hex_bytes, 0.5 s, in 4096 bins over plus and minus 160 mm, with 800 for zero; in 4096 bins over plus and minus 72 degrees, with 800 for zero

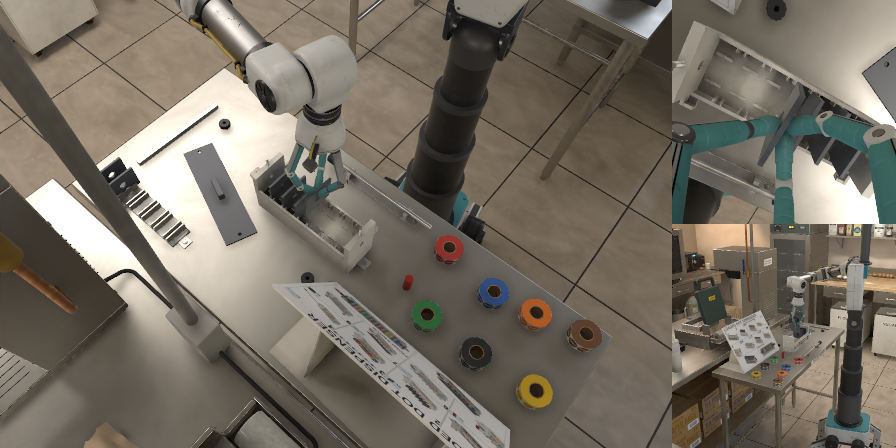R -27 837 535, -6 100 -6, -75 0 66, 3, tips 0 -10 199, 6 3 198, -6 3 199. Base. Camera 998, 1 88 48, 100 -1 0

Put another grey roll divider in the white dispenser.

7EB7FF912800800800FFF800800800800800800800800800800800800
